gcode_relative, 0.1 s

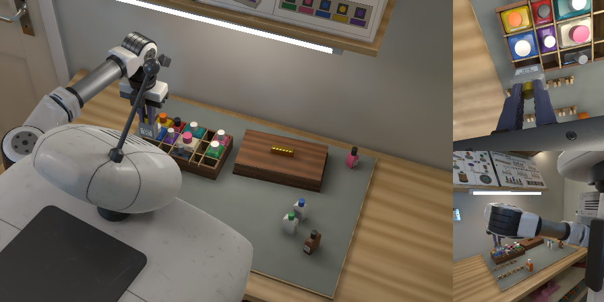R 651 324 153, 0 0 -100, 15 -99 0, 14. Base. Camera -230 -414 1303, 58 33 -75, 51 -86 1

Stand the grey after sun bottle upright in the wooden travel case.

G91 G1 X0.0 Y0.0 Z-3.6 A0.0 B0.0 C0.0 S0.2
